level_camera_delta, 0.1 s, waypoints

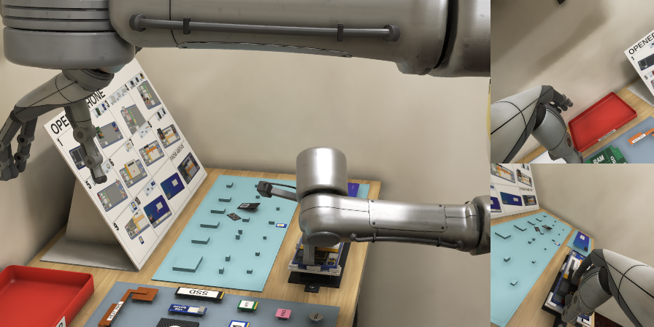R 99 694 1220, -10 99 5, 29 -2 96, 12, tips 16 31 122, 18 71 124, 7 47 76, -11 44 68. L -258 426 988, 0 100 0, 97 0 -23, 104, tips 9 10 133, 25 -112 135, 6 -113 135, -11 -113 131. Base. Camera 736, -1 39 92, 100 2 0

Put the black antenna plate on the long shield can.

R500500500499499501503t500497500i500502500m500500504r500499502 L500500500500500500500 B500500500
